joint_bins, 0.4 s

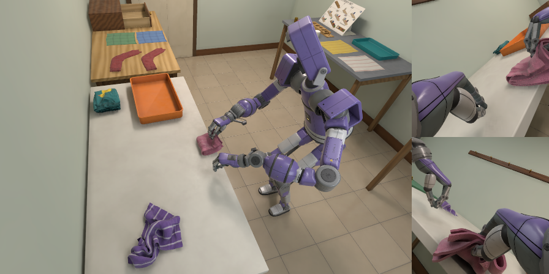R joints 42 26 -25 114 12 -32 17, 579 -70 54, 61 29 -74, 67 31 68, 3, tips 18 34 125, 22 53 126, 3 51 126, -12 43 120. L joints 87 53 -70 103 37 -29 36, 618 137 53, 36 -21 -91, -79 46 -42, 0, tips 13 -43 123, 21 -51 126, 3 -50 126, -13 -51 122. Torso joints 347. Base. Camera 940 838 1034, -23 -66 -71, -96 28 5

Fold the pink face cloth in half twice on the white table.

107 118 137 125 110 152 127 0 128 128 128 128 128 128 128 128 128 128 128 128 128 128 128 128 128 128 128 0 128 128 128 128 128 128 128 128 128 128 128 128 128 128 128 128
